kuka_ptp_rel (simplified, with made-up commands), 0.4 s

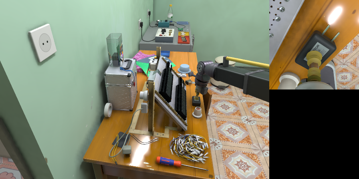R joints 13 77 129 142 4 -74 -17, 777 -158 796, 8 6 -100, 5 -100 -5, 40. Torso joints 652. Camera 232 573 1415, 72 -44 -54, -54 -84 -4

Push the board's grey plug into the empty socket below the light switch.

PTP_REL {A1 -0.96, A2 1.68, A3 -12.3, A4 -12.4, A5 -0.56, A6 0.05, A7 0.58}
